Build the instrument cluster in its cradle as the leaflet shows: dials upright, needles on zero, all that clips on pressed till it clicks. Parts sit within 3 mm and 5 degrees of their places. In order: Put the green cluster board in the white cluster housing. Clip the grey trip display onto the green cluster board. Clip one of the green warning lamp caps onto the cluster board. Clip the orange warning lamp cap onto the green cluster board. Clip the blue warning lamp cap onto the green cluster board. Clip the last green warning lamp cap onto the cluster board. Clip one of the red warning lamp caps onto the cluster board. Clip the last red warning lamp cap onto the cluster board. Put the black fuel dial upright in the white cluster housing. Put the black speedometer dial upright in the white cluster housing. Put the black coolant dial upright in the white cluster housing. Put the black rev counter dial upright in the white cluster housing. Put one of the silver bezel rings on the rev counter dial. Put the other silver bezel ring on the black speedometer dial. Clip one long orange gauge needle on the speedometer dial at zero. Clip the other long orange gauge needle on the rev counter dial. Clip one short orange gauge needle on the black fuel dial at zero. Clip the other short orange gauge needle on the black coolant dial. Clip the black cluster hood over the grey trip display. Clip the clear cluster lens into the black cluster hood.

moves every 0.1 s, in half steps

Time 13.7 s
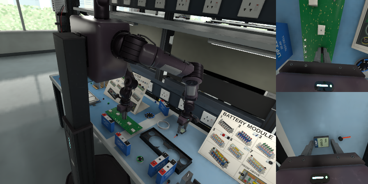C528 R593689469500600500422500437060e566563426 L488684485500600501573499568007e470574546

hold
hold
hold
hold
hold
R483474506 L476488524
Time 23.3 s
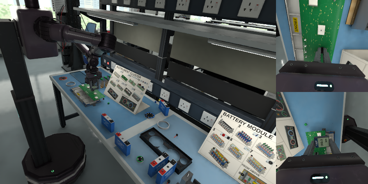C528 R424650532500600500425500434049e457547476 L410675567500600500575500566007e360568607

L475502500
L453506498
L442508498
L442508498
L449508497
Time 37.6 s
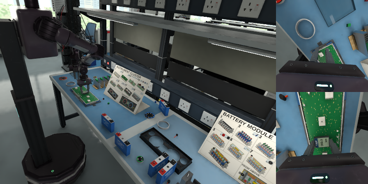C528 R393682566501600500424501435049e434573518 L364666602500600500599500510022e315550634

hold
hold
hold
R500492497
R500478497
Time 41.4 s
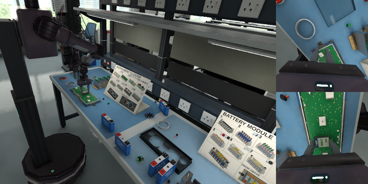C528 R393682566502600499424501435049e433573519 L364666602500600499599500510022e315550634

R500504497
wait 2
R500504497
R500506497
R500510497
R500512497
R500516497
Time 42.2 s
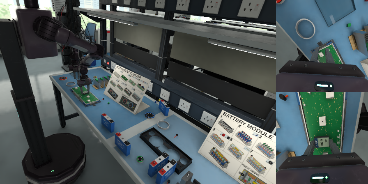C528 R393683566502600499424501435049e433573519 L364666601500600500599500510022e315550634

R500518497
R500514497
R500512497
R500502497
R500494497
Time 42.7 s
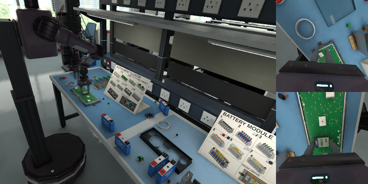C528 R393684566501600500424501435049e433574519 L364666602500600499599500510022e316551634

R500492497500500500500
hold
hold
hold
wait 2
R500500497
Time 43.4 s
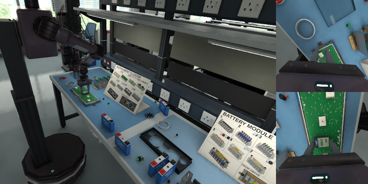C528 R393683566501600499424501435049e433573519 L364666602500600499599500510022e315550634

R500504497500500500510
R500502497500500500508
hold
hold
hold
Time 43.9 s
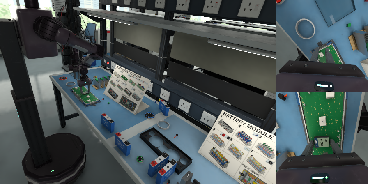C528 R393683566501600499424501435057e433574519 L364666602500600499599500510022e315550634

hold
R500496497
R501474496
R510450493500496500500e523470497
R531444483500486500500e538456485
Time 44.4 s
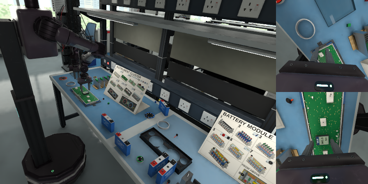C528 R395676565501600499426501432057e436570518 L364666602500600499599500510022e315551634

R554450472500478500482e548450469
R572466462500474500500
R581482457499474501476
R584492457500474503500
R584496457501474501476
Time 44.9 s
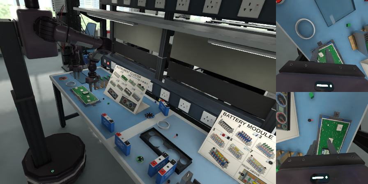C528 R416670555500600500445500416029e449559506 L364666602500600499599500510022e315551634

R584498457500476500500
R584500457500476500497e523470455
R584506457500476500500
R582512458500474500500e513492453
R577520461500474500500e507508456
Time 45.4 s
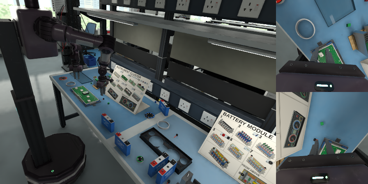C528 R440672544500600500467500406023e455553491 L364666602500600499599500510022e315550634

R570528465500476500500e503512469
R554532472500480500500e499520482
R536528482501484499500e497522486
R517516489501492499500e497516494
R504504496500498500500
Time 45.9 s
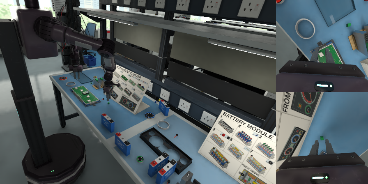C528 R451679539500600500480500402023e455557485 L364666601500600500599500510022e315551634

hold
hold
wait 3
R497498500
R496498501
hold
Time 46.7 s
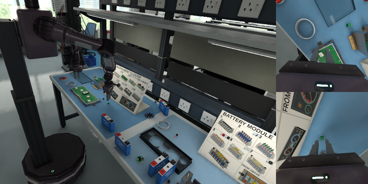C528 R450679539500600500480500402023e455557485 L364666601500600500599500510022e315550634

hold
hold
R497524497
R496546499
R496546499
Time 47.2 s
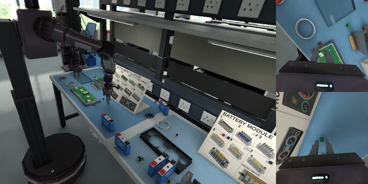C528 R450685539500600500480500402023e454560487 L364666601500600500599500510022e315551634

R500536500501500499500
R500520497
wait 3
R499498499500500500477
hold
hold
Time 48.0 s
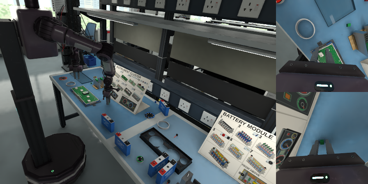C528 R450689539500600500480500402023e452564488 L364666601500600500599500510022e315550634

hold
hold
hold
hold
hold
R494472500500502500500
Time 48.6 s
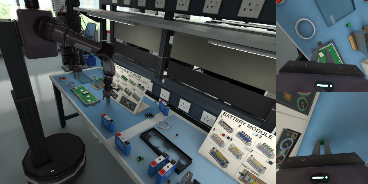C528 R449688539500600500480500402012e452564488 L364666602500600500599500510022e315550634

R487444501500506500500
R470428504500512500500
R450428507500518500500e510470490
R432442511500522500500e504482504
R416460515500524500500e498500516
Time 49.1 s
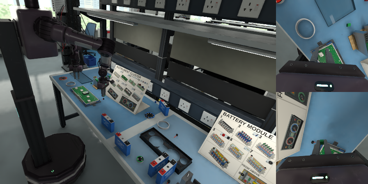C528 R437671541501600501465501406012e455556484 L364666601500600500599500510022e315551634

R409478516499526501500e493514527
R407490516499526501500e488522537
R405496518500524500500
R407500516500524500500
R407502516501526501500
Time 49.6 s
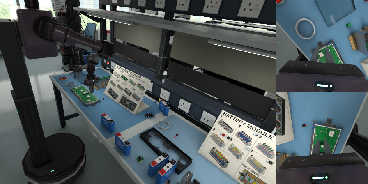C528 R411669546500600500444500417012e452562494 L364666602500600499599500510022e315551634

R407506516500526500500
R412512516500526500500
R419520515500524500500
R435522511500522500500e466532536
R453520507501516501500e474522525
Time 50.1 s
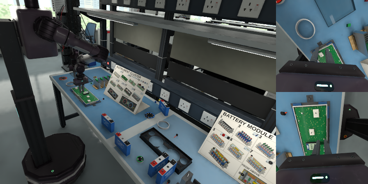C528 R390674551500600500426500432012e442573506 L364666602500600499599500510022e315550634

R477514503501508501500
R494504497500504500500
hold
hold
R499500499
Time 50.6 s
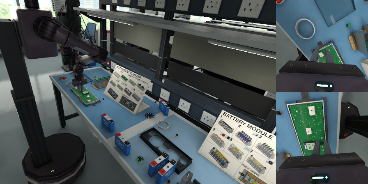C528 R388675551500600500425500434012e440575507 L364666602500600499599500510022e315551634

hold
hold
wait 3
R501498496
hold
hold
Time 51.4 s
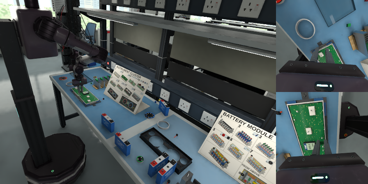C528 R388675551500600500425500434012e440575507 L364666602500600499599500510022e315551634

hold
R500512497
R501524496
R501526496
R500524497
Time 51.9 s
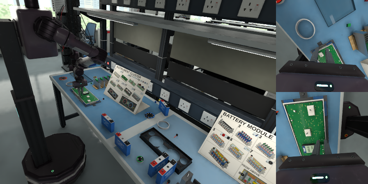C528 R389680551500600500425500434012e439577507 L364666602500600499599500510022e315551634

R499522499
R499520499
R500518497
R500514497
R501514496
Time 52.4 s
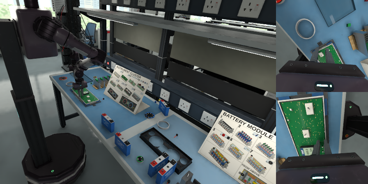C528 R388683551500600500425500434012e438579507 L364666601500600500599500510022e315550634

R501512496
R501502496
R501494496
R501492496
R500494497
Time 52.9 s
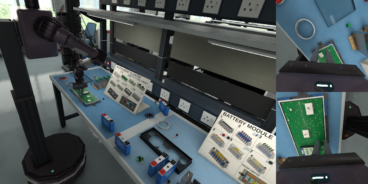C528 R389683551500600500425500434012e438579506 L364666602500600499599500510022e315551634

hold
hold
hold
R499500499
R499502499501500499510
R500502497501500499508
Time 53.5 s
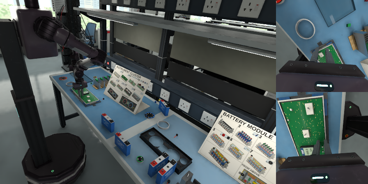C528 R388683551500600500425500434012e438579507 L364666602500600499599500510022e315551634

hold
hold
hold
hold
R500494497 L496498496
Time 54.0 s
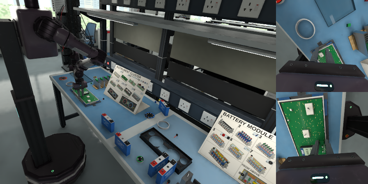C528 R388683550500600500425500434020e438579507 L364666602500600499599500510022e315551634

R501474496 L479498479
R504450493500500500504e520474497 L459498461
R516438479e530464485 L445498450e465518498
R527440465e536464468 L441498446e459524495
R529452463e533470465 L449498454501500499500e470514496
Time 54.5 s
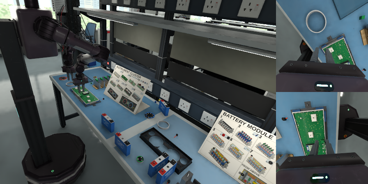C528 R393669546500600500425501434024e444572502 L351666591500600500599500510022e308554634

R524464471 L464498466
R514482483 L480500480
hold
R499500499
hold
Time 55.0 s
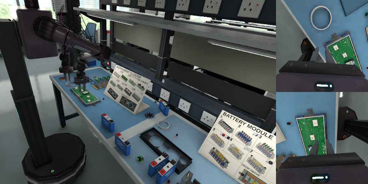C528 R395666543500600500425500434024e448569498 L348666587500600500599500510022e305555634

hold
hold
hold
B502496500
B506489500
B511482500
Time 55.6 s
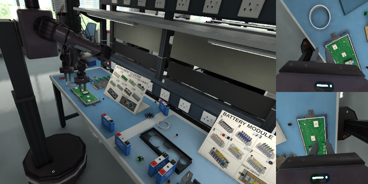C528 R398666542501600500425501434024e450569498 L350666587501600500599499510022e308555633

L506498494501500501500 B515475500
L504498496 B519467500
B523461500
B526456500
B528452500
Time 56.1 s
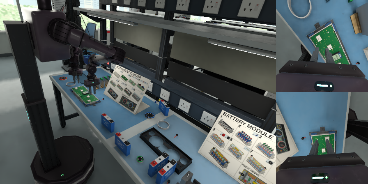C528 R421666534500600500425500434024e471569491 L374666579500600500599500510022e329555626

B530448500
B532444500
B534442500
B535441500
B534441499
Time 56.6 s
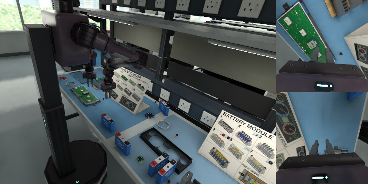C528 R456666522500600500425500434024e505569479 L409666567500600500599500510022e363555615

B534441499
B533443500
B532446500
B529449500
B527453500
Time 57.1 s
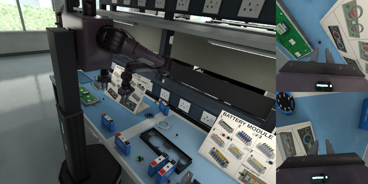C528 R489666511500600500425500434024e538569468 L442666556500600500599500510022e397555603

R499498499 B524459500
R499498499500500500500 B521465500
R496498501 B517471500
B513478500
B508485500
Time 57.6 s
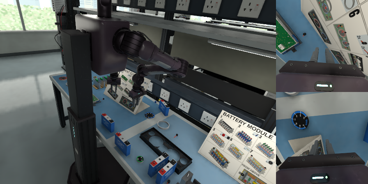C528 R508666505500600500425500434024e559569461 L460666549500600500599500510022e417555596

B504493500
hold
hold
hold
hold
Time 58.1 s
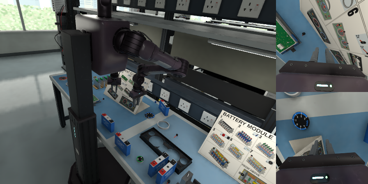C528 R508666505500600500425500434024e560569460 L460666549500600500599500510022e419555596

hold
hold
hold
hold
R501498499501500501500 L496500501500504500500
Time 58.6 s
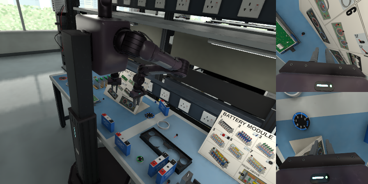C528 R508666505500600500425500434024e561569460 L461666549500600500600500510022e419555596

R513494502513506507500 L484500515503520497500e465498498
R528486506524512516500 L470500532504536496500e432494494
R538482510530516521500 L457502542507550496500e410490488
R544482516531516520500 L452502548510558496500e404484482
R551482526528518517500 L449502553510560496500e407478474
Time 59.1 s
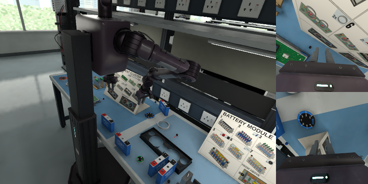C528 R517663508486596523417502444024e566564438 L451667560505600505595497468022e400552593

R555484536523520514500 L450502555510560496500e413472471
R555490541515520513500 L449502559511560497500e417474464
R553494543511518509500 L449498562510556499500
R552494544507518504500 L451480570507536499500
R549498544501516501500 L457462579
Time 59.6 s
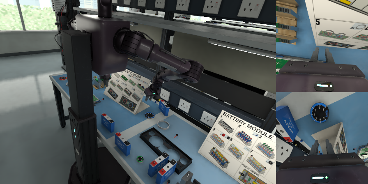C528 R532660520484592537408500460024e567562431 L438664579510599510572500431022e377544583

R548498546500516500500 L457454582
R549498547500516500500 L461456583
R549498547500516500500e501500535 L484470589
R549498547501518499500e500500537 L506488595
R549500547501520499500e498502535 L519496599
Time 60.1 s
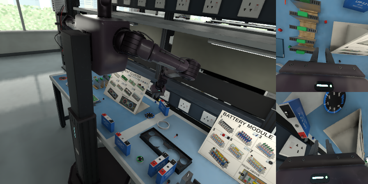C528 R546660534490592539403500476024e567563440 L433657604510599510572499431022e370539577

R551502546500520500500 L525498599
R548502543500526500500 L536498591
R542502537501532499500 L550496582
R531506526501534499500 L564496574
R521508516500536500500 L576498563e587518546
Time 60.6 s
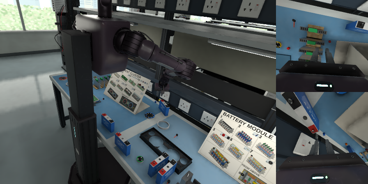C528 R557662545501592540400500504024e565566448 L446657628510599510572499431022e385544587

R510512507500538500500 L585506537
R503516503501538499500 L592514511
R491524508503530500500 L593522487
R486528514503520500500 L594520470
R489518508501510499500 L584512448
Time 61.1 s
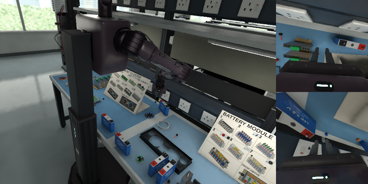C528 R556668548512591539405500531024e561572452 L472662628510599510572500431022e406550595

L574504430
L569500421e554508506
R499498496e501496510 L569498419e555508505
L569496419
L567498420
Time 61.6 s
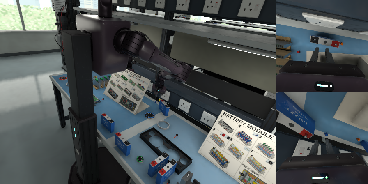C528 R556668548513591539405500531024e561572453 L491662606510599510572500431022e419553596

L570498423
L571500430500498500500
L567504454500486500500
L555512476499470501500
L534520489499454501500
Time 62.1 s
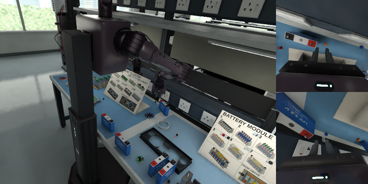C528 R556668548513591539405500531024e561572453 L509664594507599511583500443022e437559593

L513524490499444501500
L504524490500440500500
L506524489501438499500
L504524490503440500500
L504526490503446500500
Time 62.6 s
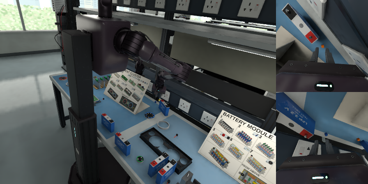C528 R556668548513591539405500531024e561572453 L511671592500599513600500497022e444567588

L503534492501464499500e527522479
L500540494500482500500
L497528497
L499508499501498499500
hold
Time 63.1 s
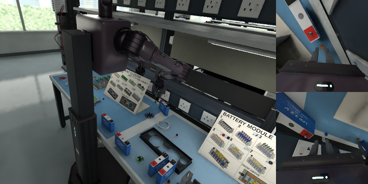C528 R556668548513591539405500531024e561572453 L511678591499599514599500511022e448571584

hold
L499498499
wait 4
R497498500 L497498500
hold
hold
hold
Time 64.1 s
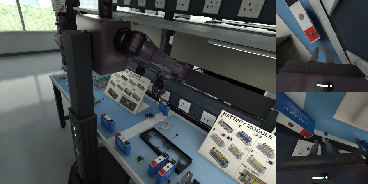C528 R556668548513591539405500531024e561572453 L511678591499599514599500511022e448571585

L499476499500498500500
L499454499500496500500
L499442501500494500500
L497442503499494501500
L500450503499494501500
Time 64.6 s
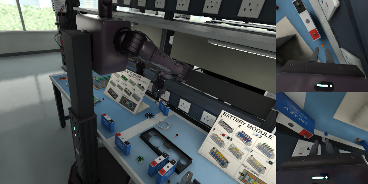C528 R556668548513591539405500531024e561572453 L511667592498599514599500514022e445567588

L500462500
L500478497501498501500
hold
hold
hold
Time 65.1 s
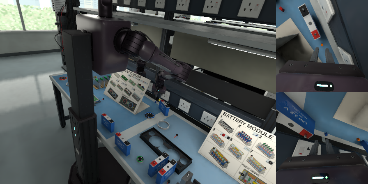C528 R556668548513591539405500531024e561572453 L511662592497599514599501517022e445565589

hold
L499524499499500499500
L499552499
L497562497
L500562497501498499500
